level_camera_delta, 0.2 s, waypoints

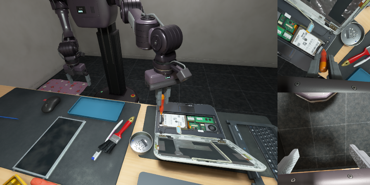R -372 457 683, 0 100 0, 97 0 -23, 110. L 71 328 359, 2 100 -5, -94 0 -34, 17. Camera 1227, -2 63 78, 100 4 0

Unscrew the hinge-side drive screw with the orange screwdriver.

R500500500 L499503501500496501483
